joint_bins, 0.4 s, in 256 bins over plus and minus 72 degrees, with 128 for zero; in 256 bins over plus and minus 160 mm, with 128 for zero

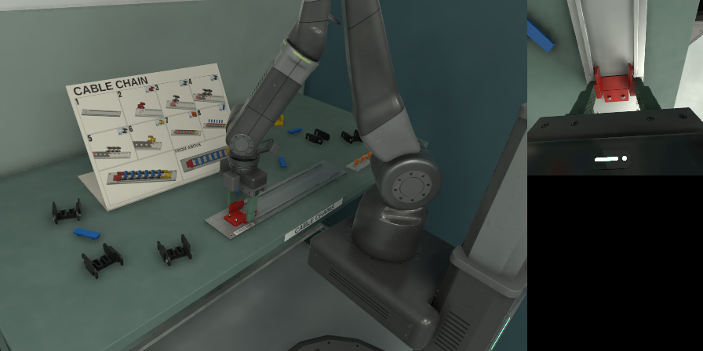R joints -47 34 117 0 28 131, 334 193 28, 0 0 -100, -100 -10 0, 56. Torso joints 478. Base. Camera -262 686 593, 63 -59 -52, -65 -76 8

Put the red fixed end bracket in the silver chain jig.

128 128 128 128 129 128 176 128 128 128 128
